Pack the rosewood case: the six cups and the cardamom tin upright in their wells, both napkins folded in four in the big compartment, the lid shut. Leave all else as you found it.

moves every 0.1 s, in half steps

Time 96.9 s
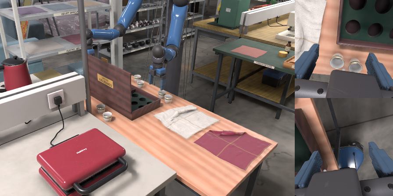C529 R397700715500600500432500574094e445650778 L518700642500600500432500574094e543666713

L500500500500500500487
L502504514497500499500
L505512539496498495467
R501498502 L508522562493498494500
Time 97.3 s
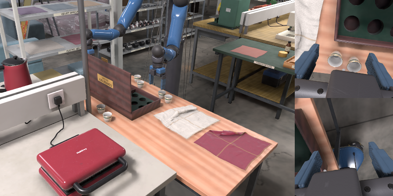C529 R397700715500600500432500574094e445650778 L518701646502600499432502573094e544668718

L510528578493496492460
L511530586492496490460
L511530586490496491465
L510532584490496491500
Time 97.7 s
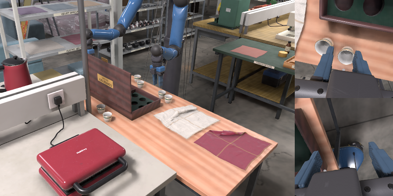C529 R397700716500600500432500574094e445650778 L521708664508599492430512571040e550673737

L510532582492496490490
L510526572493498492500
L508520557495498493500
L504512535
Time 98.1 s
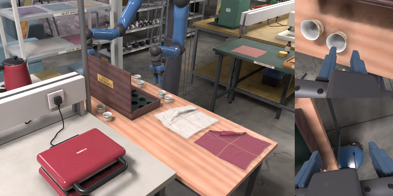C529 R397700716500600500432500574094e445650778 L523714681515598486430521568030e558673752

L502504514500500500500
hold
L499500498500500500500
hold
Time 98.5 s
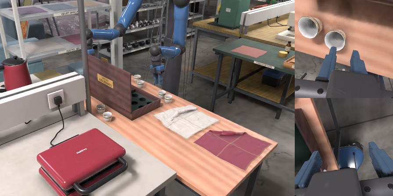C529 R397700715500600500432500574094e445650778 L523714681515598485430521568030e560673753

L501516497
L504538494
L506552493
L505554491
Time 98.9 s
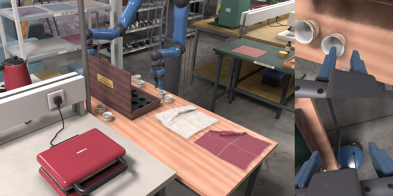C529 R397700716500600500432500574094e445650778 L523721680515598486430521568030e560673754

L505548491
L506538493500500500470
L505524496
L502512499
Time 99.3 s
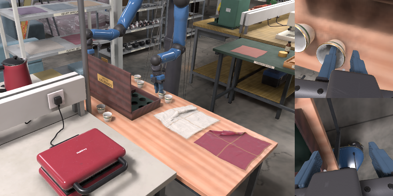C529 R397700715500600500432500574094e445650778 L524730678515598486430521568030e559673754

hold
L503502501
hold
hold
L500500500
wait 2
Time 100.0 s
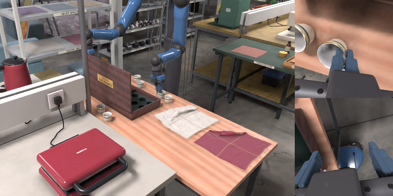C529 R397700716500600500432500574094e445650778 L525730678515598486430521568008e559673754

L500472500
L500444500
L495428493
L489426483
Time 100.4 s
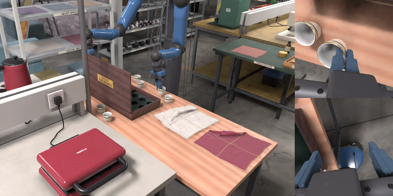C529 R397700716500600500432500574094e445650778 L524720678515598486430521568008e559673753

L475436459
L463452435
L454472419
L451490416
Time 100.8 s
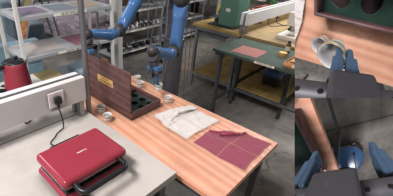C529 R397700716500600500432500574094e445650778 L517710665515598486430521568008e549673738

L452506418
L454518424
L462522438
L472520453
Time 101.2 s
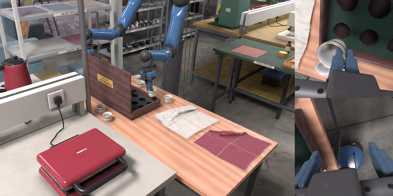C529 R397700715500600500432500574094e445650778 L507713648516598486430521568008e540669723

L486512476
hold
hold
hold
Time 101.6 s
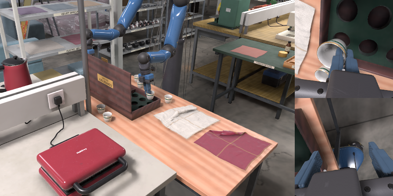C529 R397700715500600500432500574094e445650778 L505715645515598486430521568008e538668721

hold
hold
L503524501
L505546502
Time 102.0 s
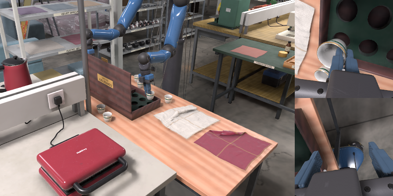C529 R397700716500600500432500574094e445650778 L505715645515598486430521568008e539668721

L504548500
L502538499
L502532499
L501528502500500500514
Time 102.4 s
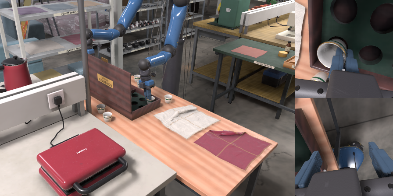C529 R397700715500600500432500574094e445650778 L506726645515598486430521568008e539668722

L500518500
L500506500
hold
hold
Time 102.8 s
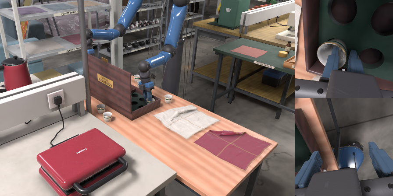C529 R397700716500600500432500574094e445650778 L506729646515598486430521568022e539668722

L500500500
hold
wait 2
L497472503
L496444510500500500503
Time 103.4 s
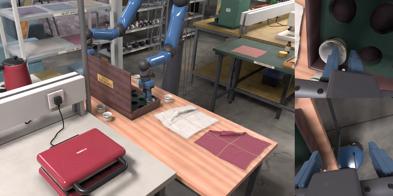C529 R397700715500600500432500574094e445650778 L506726646515598486430521568022e539668722

L513436523
L538440534500500500505
L561456544
L577474551
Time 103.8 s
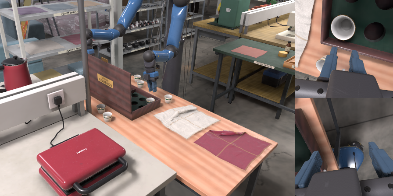C529 R397700716500600500432500574094e445650778 L515713654515598485430521568027e544671729

L583492555
L581504551500500500503
L567510542
L548510532
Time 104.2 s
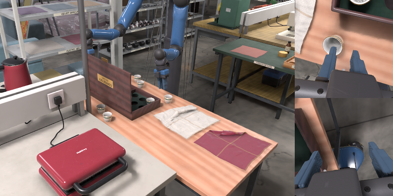C529 R397700716500600500432500574094e445650778 L529714663514598485430520568030e553673743

L526508517
hold
L500500500
hold
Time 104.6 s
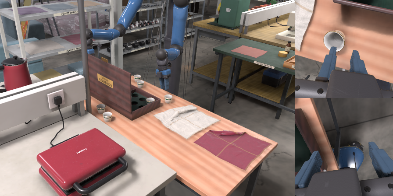C529 R397700715500600500432500574094e445650778 L533715665515598485430521568030e555673746

L500502500
L505522496
L508544493
L508552493499498498500
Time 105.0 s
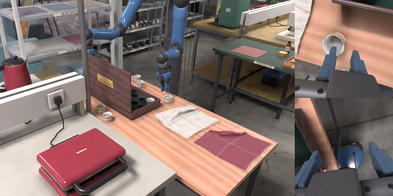C529 R397700716500600500432500574094e445650778 L534721664515598486430521568030e555673746

L508550493
L506542493500500500500
L505532496500500500470
L504518498
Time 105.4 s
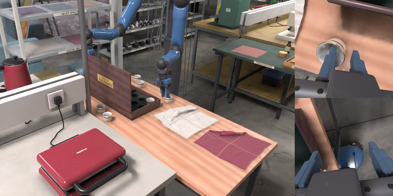C529 R397700715500600500432500574094e445650778 L535730663516598486429521567030e555673746

L502508499
hold
hold
hold
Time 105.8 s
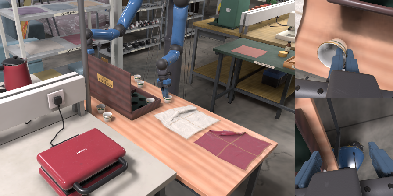C529 R397700716500600500432500574094e445650778 L535730663516598486429521567008e555673746

hold
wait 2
L500470500
L497438499
L488422498
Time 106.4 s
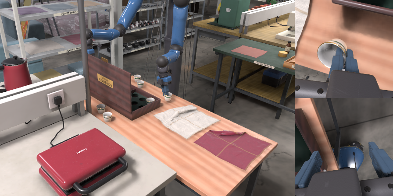C529 R397700715500600500432500574094e445650778 L535724663516598485429521567008e555673746

L473422498
L441438494
L413458488
L398476487
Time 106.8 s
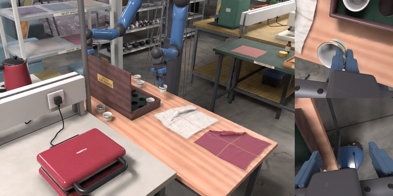C529 R397699716500600500432500574094e445650778 L523710662516598485429522567008e550673738

L395492486
L398510487
L403522490
L419524492
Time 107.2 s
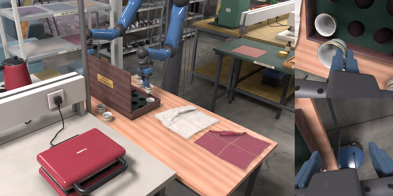C529 R397700715500600500432500574094e445650778 L500711659516598486429522567008e540670728

L441520494
L468512496
L491504499
hold
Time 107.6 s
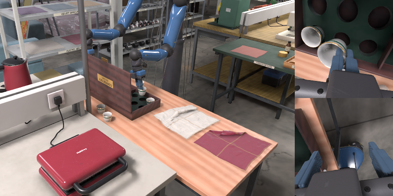C529 R397700715500600500432500574094e445650778 L492714658516598486429521567008e535668725

hold
hold
hold
L503524501
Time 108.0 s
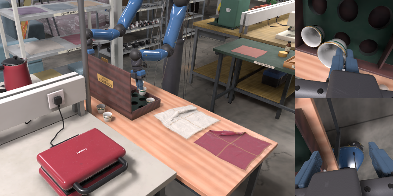C529 R397700716500600500432500574094e445650778 L492714658516598486429521567008e535668725

L506546500
L506548500
L503538501
L501534502
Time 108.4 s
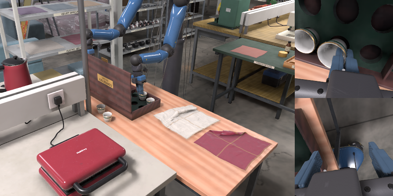C529 R397700715500600500432500574094e445650778 L493724658516598486429521567008e536669726

L499530503500500500514
L498516501
L500504500
hold
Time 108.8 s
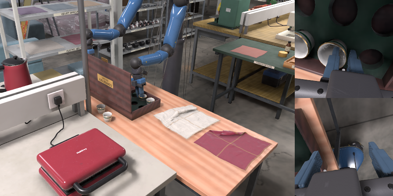C529 R397700715500600500432500574094e445650778 L493728658516598486429521567022e536669726

hold
L500500500
hold
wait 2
L495472504
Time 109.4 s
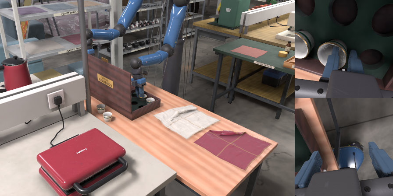C529 R397700715500600500432500574094e445650778 L493728658516598486429521567022e536669726

L493444514501500502503
L495438535505500507500
L500444558510500509504
L504456580514502514500
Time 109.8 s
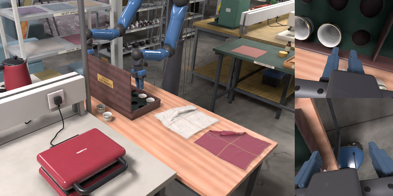C529 R397700715500600500432500574094e445650778 L491715667510599490429514568025e539670730

L508470594518502517507
L511484601518500518500
L510494604519500520500
L510504604521500520500
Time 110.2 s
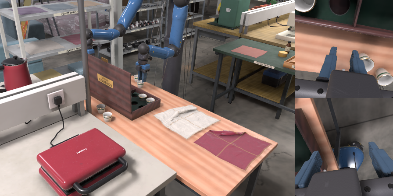C529 R397700716500600500432500574094e445650778 L493712689496600504429494570029e549673741

L510510599520500518500
L508510583517500515500
L506508562512500513500
L503506533507500508500
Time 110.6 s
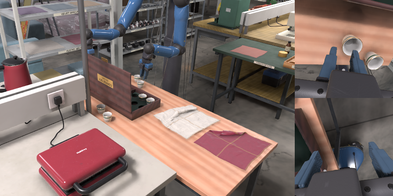C529 R397700716500600500432500574094e445650778 L495714706485598514430480568029e559673751

L502502510
L500500500
hold
L500504500
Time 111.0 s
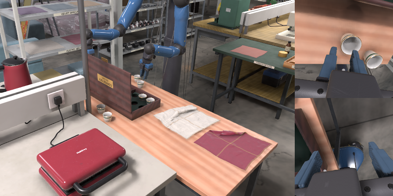C529 R397700715500600500432500574094e445650778 L495714706485598515430479568029e560673752

L498524505
L495544509
L493552509499498498500
L493552509
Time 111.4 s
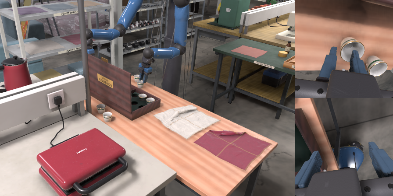C529 R397700716500600500432500574094e445650778 L494724708486598515429479568029e561673753

L494544507
L496534506498500501471
L497520503
L499508503
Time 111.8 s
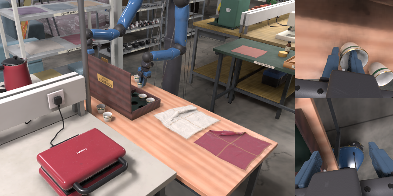C529 R397700716500600500432500574094e445650778 L493730709486598514429480568015e562673753

hold
L500500500
hold
hold
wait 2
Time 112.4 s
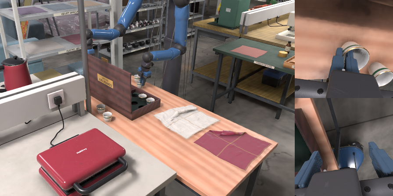C529 R397700716500600500432500574094e445650778 L493730709485598514429480568008e562673753

L500472500
L499442498
L499428492
L494426481
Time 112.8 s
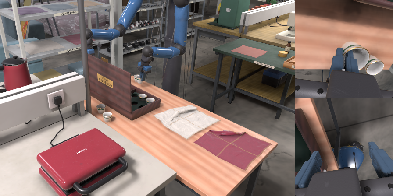C529 R397700716500600500432500574094e445650778 L493718707485598514429480568008e561673752

L484438455
L474454426502500499500
L468470411
L466480406
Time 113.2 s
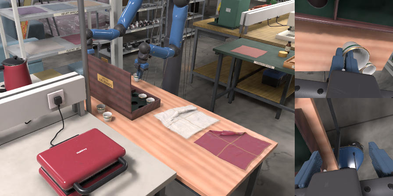C529 R397700716500600500432500574094e445650778 L488709694485598515429479568008e549673741

L468490405
L468496405
L468504405
L469510407
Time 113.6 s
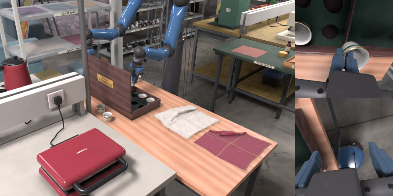C529 R397700716500600500432500574094e445650778 L480709670486598515429479568008e537669725

L469516409
L469522413
L475522428
L483518448
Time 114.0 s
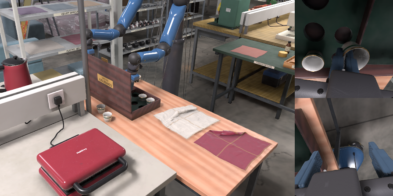C529 R397700715500600500432500574094e445650778 L473713653486598515429479568008e529661710

L491510473
hold
hold
hold
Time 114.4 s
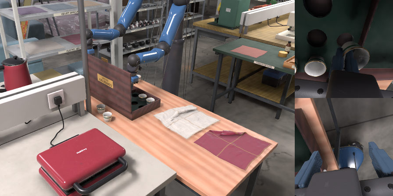C529 R397700716500600500432500574094e445650778 L473714650485598514429480568008e527659707

hold
hold
L503526501
L503548503
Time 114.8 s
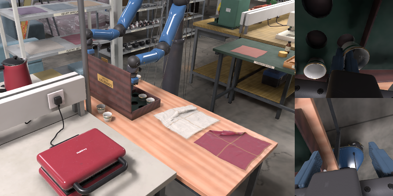C529 R397700715500600500432500574094e445650778 L473717651486598515429480568008e527659707

L503548501
L502538499
L500532500
L500528500498500501514
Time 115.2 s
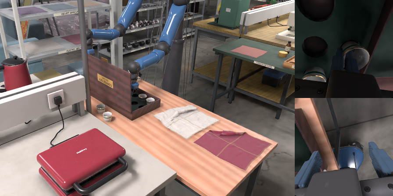C529 R397700715500600500432500574094e445650778 L473726651486598515429479568008e527659707

L500518500
L501508502
hold
hold
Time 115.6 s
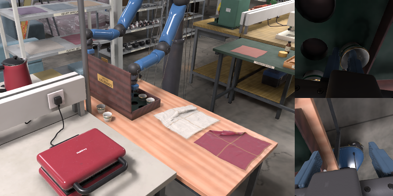C529 R397700716500600500432500574094e445650778 L473729651485598514429480568022e527659707

hold
hold
hold
hold
hold
